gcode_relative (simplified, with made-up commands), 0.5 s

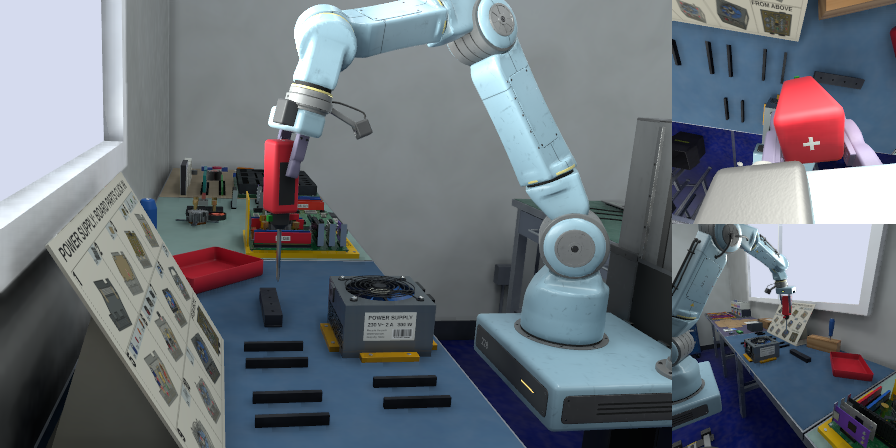R 584 98 279, 22 8 -97, 35 -94 0, 41. Base. Camera 693 1067 411, -18 -96 -21, -98 17 6

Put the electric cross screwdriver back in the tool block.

G91 G1 X102.4 Y-42.8 Z-6.9 A0.2 B0.1 C-1.5 S32.0
